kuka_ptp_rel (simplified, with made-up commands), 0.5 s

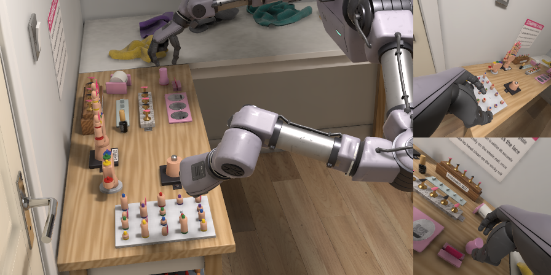R joints -8 66 92 64 -44 3, 469 -600 88, 3 0 -100, 100 1 3, 40, tips 15 20 125, 23 75 126, 5 74 126, -11 40 66, -27 38 59. L joints 3 58 114 95 -68 23, 441 311 182, -29 -67 -69, -96 25 16, 23, tips 15 -20 125, 23 -73 125, 5 -43 74, -11 -40 66, -27 -38 59. Torso joints 488. Base. Camera 565 1565 949, -9 -88 -47, -99 13 -5

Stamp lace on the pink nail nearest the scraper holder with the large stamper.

R: PTP_REL {A1 4.60, A2 -2.82, A3 -3.16, A4 -0.63, A5 -3.12, A6 -3.22}
R: GRIP(47.1)
L: GRIP(23.8)
